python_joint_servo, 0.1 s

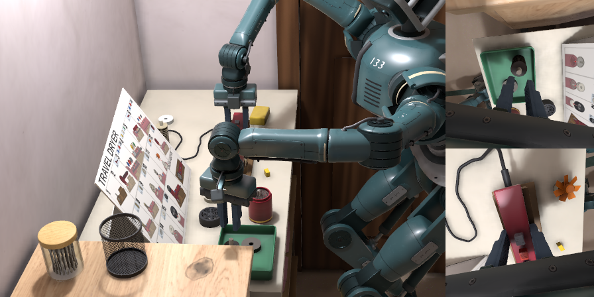R joints 129 9 -135 91 -46 61 155, 471 -55 90, 0 -1 -100, -98 20 -1, 34. L joints 116 55 -116 73 -74 89 74, 525 415 128, 1 -1 -100, 86 -51 2, 19. Torso joints 276. Base. Camera 562 1622 1077, -2 -85 -53, -100 7 -7
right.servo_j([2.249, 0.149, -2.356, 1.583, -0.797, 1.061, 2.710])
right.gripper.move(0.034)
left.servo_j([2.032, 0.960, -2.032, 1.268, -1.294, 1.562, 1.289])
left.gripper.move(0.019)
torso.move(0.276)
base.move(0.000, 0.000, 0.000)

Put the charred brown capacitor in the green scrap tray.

right.servo_j([2.274, 0.156, -2.334, 1.561, -0.770, 1.116, 2.691])
right.gripper.move(0.024)
left.servo_j([2.057, 0.932, -2.034, 1.366, -1.275, 1.553, 1.434])
left.gripper.move(0.031)
